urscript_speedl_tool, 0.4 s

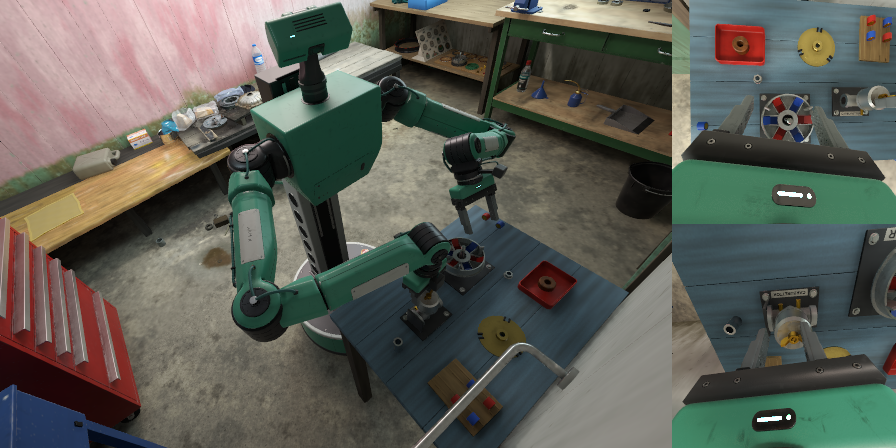R 122 759 442, 0 100 0, 74 0 67, 43. L 305 682 602, 24 85 -48, -89 0 -46, 80. Base. Camera 885, -10 72 69, 99 14 0

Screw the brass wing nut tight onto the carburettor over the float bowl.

speedl(in_tool([-0.082, -0.016, 0.001, 0.01, 0.02, -0.28]), a=5) # right
rq_move(154) # right
speedl(in_tool([0.000, -0.001, 0.000, 0.00, 0.00, 0.00]), a=5) # left
rq_move(69) # left
set_base([0.000, 0.000, 0.000])
